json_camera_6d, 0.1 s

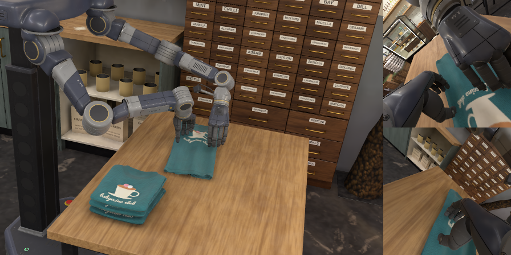R -49 31 1736, -8 88 46, 13 -45 89, 46, tips 15 17 124, 21 77 125, 4 77 125, -13 78 122, -28 80 109. L 79 49 1728, -9 90 43, 14 -41 90, 46, tips 15 -16 124, 21 -77 125, 4 -78 125, -12 -77 121, -28 -79 110. Base. Camera 1642, 9 -89 -44
{"right": {"position": [-0.049, 0.031, 1.736], "rotation": [-0.988, -0.135, 0.080, 0.133, -0.446, 0.885], "gripper": 0.046, "thumb": [0.015, 0.017, 0.124], "index": [0.021, 0.077, 0.125], "middle": [0.004, 0.077, 0.125], "ring": [-0.013, 0.078, 0.122], "little": [-0.028, 0.080, 0.109]}, "left": {"position": [0.079, 0.049, 1.728], "rotation": [-0.986, -0.144, 0.087, 0.140, -0.412, 0.901], "gripper": 0.046, "thumb": [0.015, -0.016, 0.124], "index": [0.021, -0.077, 0.125], "middle": [0.004, -0.078, 0.125], "ring": [-0.012, -0.077, 0.121], "little": [-0.028, -0.079, 0.110]}, "base": [0.000, 0.000, 0.000]}

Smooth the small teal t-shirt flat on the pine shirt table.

{"right": {"position": [-0.051, 0.040, 1.741], "rotation": [-0.987, -0.140, 0.081, 0.135, -0.445, 0.885], "gripper": 0.046, "thumb": [0.015, 0.016, 0.124], "index": [0.021, 0.077, 0.125], "middle": [0.004, 0.077, 0.125], "ring": [-0.013, 0.078, 0.122], "little": [-0.028, 0.080, 0.109]}, "left": {"position": [0.078, 0.058, 1.731], "rotation": [-0.986, -0.144, 0.088, 0.140, -0.411, 0.901], "gripper": 0.046, "thumb": [0.015, -0.016, 0.124], "index": [0.021, -0.077, 0.125], "middle": [0.004, -0.078, 0.125], "ring": [-0.012, -0.078, 0.121], "little": [-0.028, -0.079, 0.110]}, "base": [0.000, 0.000, 0.000]}
